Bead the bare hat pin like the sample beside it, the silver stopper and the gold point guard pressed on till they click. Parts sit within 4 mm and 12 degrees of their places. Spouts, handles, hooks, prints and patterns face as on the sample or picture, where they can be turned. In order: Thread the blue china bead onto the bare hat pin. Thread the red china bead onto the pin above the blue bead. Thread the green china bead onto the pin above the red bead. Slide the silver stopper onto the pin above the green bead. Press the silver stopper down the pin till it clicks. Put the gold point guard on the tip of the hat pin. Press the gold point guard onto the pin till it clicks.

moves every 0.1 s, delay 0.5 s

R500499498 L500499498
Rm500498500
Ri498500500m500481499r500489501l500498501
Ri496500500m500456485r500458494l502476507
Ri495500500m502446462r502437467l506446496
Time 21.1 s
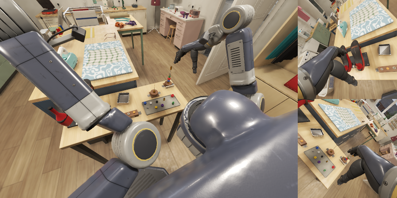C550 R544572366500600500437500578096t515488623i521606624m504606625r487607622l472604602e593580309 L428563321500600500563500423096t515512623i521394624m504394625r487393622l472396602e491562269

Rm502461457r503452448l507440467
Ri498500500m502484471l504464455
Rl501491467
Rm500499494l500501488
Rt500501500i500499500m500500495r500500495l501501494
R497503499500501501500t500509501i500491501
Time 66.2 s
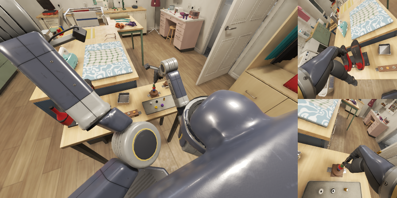C550 R511620389482598502498497600000t515547622i516554626m507543568r490541560l478540554e551623312 L429565321500600500563500422096t515512623i521394624m504394625r487393622l472396602e492564270

R500508500t500489502i500503499m500500506l500500503
R501501499t499484502i498511500r500498506l500499504
R503495498t499484502i498512499m500500506r500499504
R508493498t499485502m500499504l500500503
R515493497t500495501i500503500m500500502r500500502l500500502
R524500493t501500500m500500501
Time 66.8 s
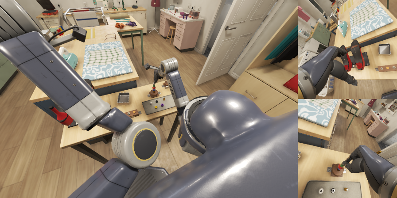C550 R511620389482598501498498600000t516546622i517553626m507544566r490542558l479541553e551622313 L429565322500600500563500422096t515512623i521394624m504394625r487393622l472396602e492564270

R529510489t500502500r500500502e509509480
R526522481i500499500r500500502l501500501e504516468
R520529474e495522458
R515530472l501499501e488521457
R513527475e486517461
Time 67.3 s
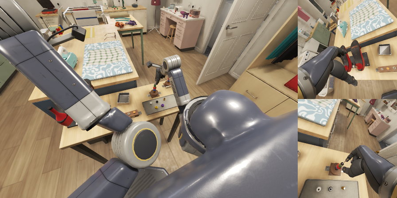C550 R515616387483598499498500600011t515528625i515564625m507544574r490541564l478540558e552620311 L428563321500600500563500423096t515512623i521394624m504394625r487393622l472396602e491562268

R510520482
R507513489
R504506494500500499500
hold
hold
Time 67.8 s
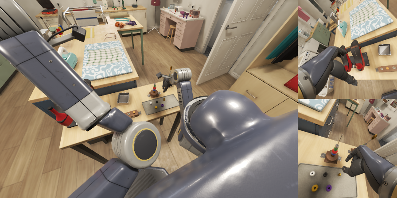C550 R526629376482598500498500600009t515530624i515564626m507544574r490541566l479539559e549630291 L428563321500600500563500423096t515512623i521394624m504394625r487393622l472396602e491562268

hold
hold
R499504499
R498509498
R497514498
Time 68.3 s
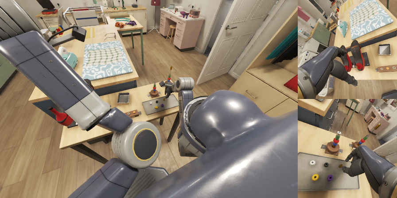C550 R529634372483599500498500600009t515530624i515564625m507544574r490541566l479539560e546631286 L428563321500600500563500423096t515512623i521394624m504394625r487393622l472396602e491562269

R497516498501500501500
R497514498
R498510499
R499505499
hold
hold
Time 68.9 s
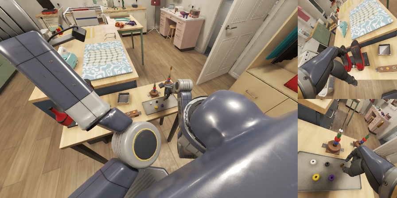C550 R528639372483599499498500600009t515530624i515564625m507544574r490541566l479539560e543633282 L428563321500600500563500423096t515512623i521394624m504394625r487393622l472396602e491562269

R500499499
Rt500504500i500496500
R500500499499501500500t500505500i500495500
R501500499t500505500i500494500
Rt500505500i501494500
Rt500501499i500498499
Rt501506498i501494498m500500499r500500499l500500499
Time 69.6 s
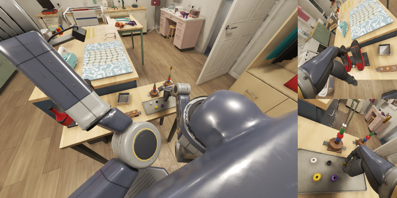C550 R528643372482598500498499600008t515530624i515563626m507544574r490541566l479539560e542633280 L428563321500600500563500423096t515512623i521394624m504394625r487393622l472396602e491562269

Rt501509497i501492497m500500497r500500497l500500497
Rl501500497
Rt501509497i502492497m500500497r500500497
Rm500500497r500500497l501501498
Rm500500497l500500498
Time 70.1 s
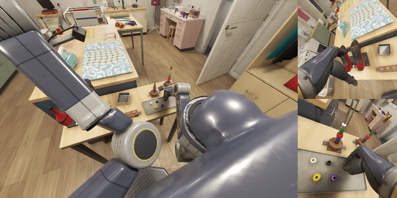C550 R528643372482598499498500600002t515534625i516558626m507544574r490541566l479539560e542633281 L428563321500600500563500423096t515512623i521394624m504394625r487393622l472396602e491562269

R500498499t501508498m500500497r500500497l500500498
R500491499m500500497l500500498
R499482499m500500497r500500497l500501498
R497469501
R495458503m500500497r499501498l500501498
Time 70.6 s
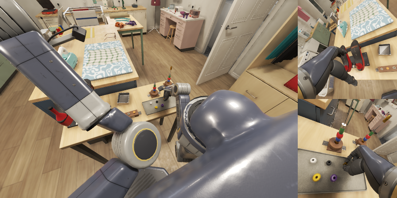C550 R528643372482598499498500600001t515535624i517558625m507544569r490540562l479540556e542633281 L428563321500600500563500423096t515512623i521394624m504394625r487393622l472396602e491562269

R492450506e525483542
R489448508e524477548
R487448510m500501499r500501499l500501499
R485451512
R483457514501500500500
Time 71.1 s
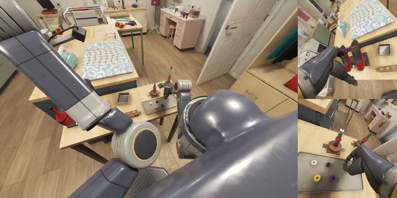C550 R527631373482598500498500600001t515535624i517558625m507544564r490541558l479541552e547630289 L428563321500600500563500423096t515512623i521394624m504394625r487393622l472396602e491562269

R482466515i500492498r500502499
R482477515
R484486514
R488493511
R491497507
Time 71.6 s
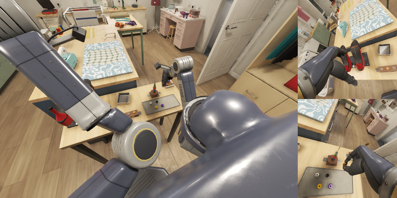C550 R520606379483598500498500600001t515535624i517558625m507545562r490542556l478542551e555616315 L428563321500600500563500423096t515512623i521394624m504394625r487393622l472396602e491562269

hold
hold
hold
R500499499
hold
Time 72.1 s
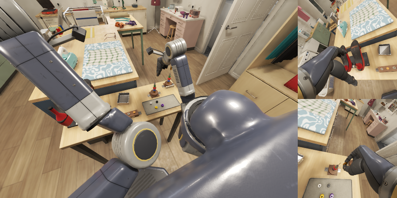C550 R512598387483598500499500600001t515535624i516558626m507545562r490543556l478542551e552608325 L428563321500600500563500423096t515512623i521394624m504394625r487393622l472396602e491562268

hold
hold
R497501499500499500500
R495502499
R495504499
R497505499
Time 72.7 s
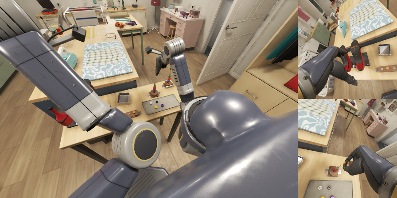C550 R512598388483598500499500600001t515535624i516558626m507545562r490543556l478542551e552608325 L428563321500600500563500423096t515512623i521394624m504394625r487393622l472396602e491562268

R499505499e503502498
R500505499
R500506499
R499508499
R500508498
R500506498
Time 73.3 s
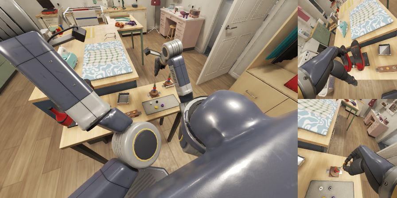C550 R510600388483598500498500600001t515535624i516558626m507545562r490543556l478542551e552610324 L428563321500600500563500423096t515512623i521394624m504394625r487393622l472396602e491562268

R500503499
hold
hold
hold
R500499498t501504499i501495499
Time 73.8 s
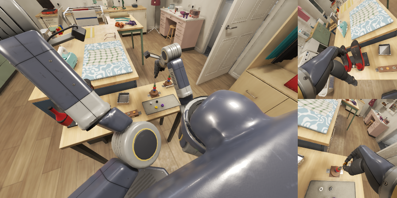C550 R510604388483598500498500600001t515535624i516558626m507545562r490543556l478542551e552612321 L428563321500600500563500423096t515512623i521394624m504394625r487393622l472396602e491562269

R500498498501500499500t499500500i500499500
R499495497506500498500t500498500i500501500
R499492497512501496500t500497500i500503500
R500490496516502495500t500497500i499504500
R499489495517502494500t500493500i499508500m500500502r500499502l500499501
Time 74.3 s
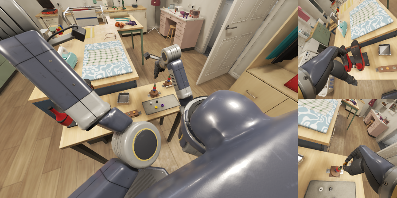C550 R510604388483598500498500600001t515535624i516558626m507545562r490543556l478542551e552612321 L428563321500600500563500423096t515512623i521394624m504394625r487393622l472396602e491562269

R498489496518502494500t500495500m500497504r500496504l501497503
R498489497518501495500i500504499m500500505r500499505l500499504
R499490496516501495500t500499500m500500504r500499503l500499503
R500492496514501495500m499500507r500501504l501499505
R499495497509501497500r500500504
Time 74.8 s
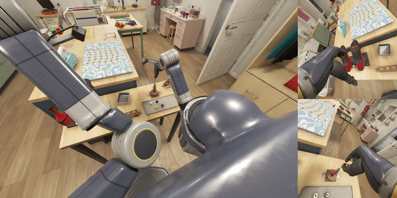C550 R510601388490597521499478598009t515530624i515563626m507545563r490543556l478542551e552616316 L428563321500600500563500423096t515512623i521394624m504394625r487393622l472396602e491562268

Rm500500505l501500504
Rr500500502l500500501
Rl500500501
Rr500499501
Rt515506500i500508501m499500502r500499501
